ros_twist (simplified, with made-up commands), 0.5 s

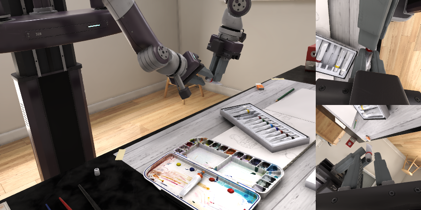R 397 295 161, -2 89 -46, -61 -37 -70, 25. L 399 340 154, -21 -22 -95, -98 9 20, 14. Camera 960 -343 427, -72 57 -38, 64 76 -7

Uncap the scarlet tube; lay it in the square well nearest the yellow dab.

right_twist: {linear: {x: 0.000, y: 0.013, z: -0.007}, angular: {x: 0.00, y: 0.00, z: 0.00}}
right_gripper: {position: 0.025}
left_twist: {linear: {x: 0.000, y: -0.001, z: 0.001}, angular: {x: 0.00, y: 0.00, z: 0.00}}
left_gripper: {position: 0.010}
